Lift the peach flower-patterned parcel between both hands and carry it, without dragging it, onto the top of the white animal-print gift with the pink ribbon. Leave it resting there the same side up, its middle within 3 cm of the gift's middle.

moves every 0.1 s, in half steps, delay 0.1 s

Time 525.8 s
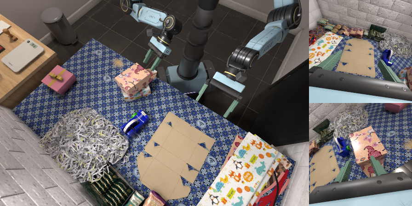C568 R491664368444565449445517582057e468636448 L555642301452553430418500557110e634617392

R574558540494514521500e632546554
R572562539493516523500e636534554
R563570530494518526500e628522534
R549576518496518529500e613516504
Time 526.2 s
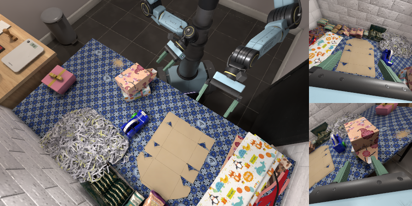C568 R507677377428552454453512587061e494646457 L555642301452553430418500557110e634617392

R522582496498516530500e583516466
R496584478502516528500
R470572467502514521500
R457554465503510515500
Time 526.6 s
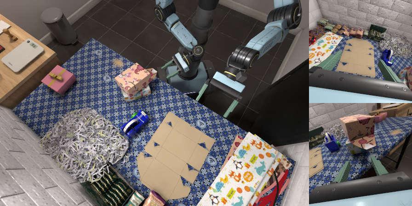C568 R510694375413534463462504593061e513649451 L555642301452553430418500557110e634617392

R458534472503504508500
R465518480503502504500
R480508492
hold
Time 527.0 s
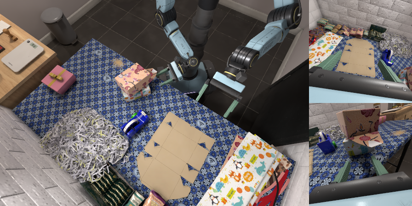C568 R502700369410529467466500594061e514650442 L555642301452553430418500557110e634617392

hold
hold
R481500493
R463500485
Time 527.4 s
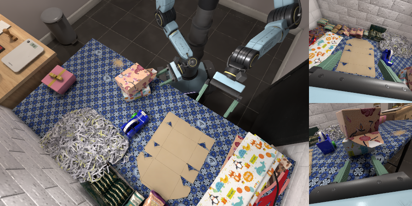C568 R501701369410529467465500594061e513650442 L555642301452553430418500557110e634617392

R451500482
R451500482
R456500484
R463500485
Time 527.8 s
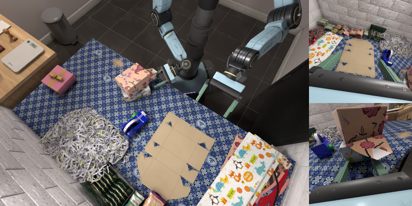C568 R491701366410529467466500594061e508650441 L555642301452553430418500557110e634617392

R465500489500498500500
R461500489500494500500
R450502488500488500500
R436500485500484500500
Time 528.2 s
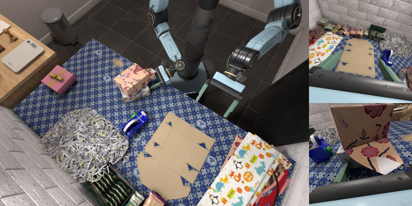C568 R483701363411529464463500593062e503650441 L555642301452553430418500557110e634617392

R424502481500480500500
R416502475500478500500
R414500470500476500500
R415500468500476500500
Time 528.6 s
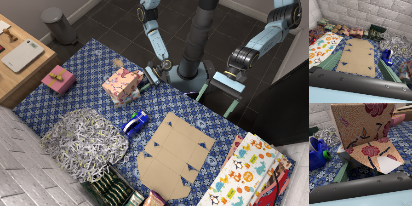C568 R467701358418529451449500586062e489647443 L555642301452553430418500557110e634617392

R421500466500478500500
R431500467500480500500
R449500472500484500500
R466502483500490500500
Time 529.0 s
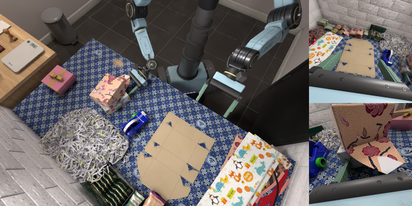C568 R451701351427529439436500577062e475641443 L555642301452553430418500557110e634617392

R496500503
R525498526
R551496549
R566490561501498498494
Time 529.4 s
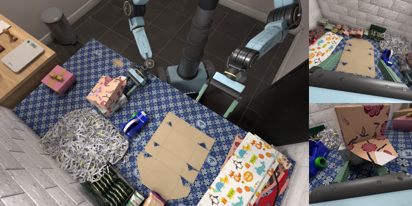C568 R452700354428529437434500575061e472639444 L555642301452553430418500557110e634617392

R565476562509496491500
R554458557515496483479
R531444541521496477500
R511434526524494474473
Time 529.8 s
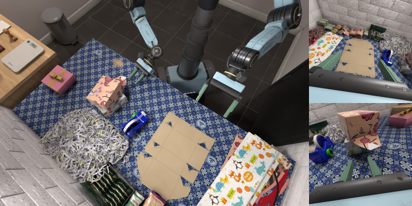C568 R465694366433541438432500573035e471637456 L555642301452553430418500557110e634617392

R498420513523494476500
R492412507519494480479
R490422502513496488500
R491440500505498494500
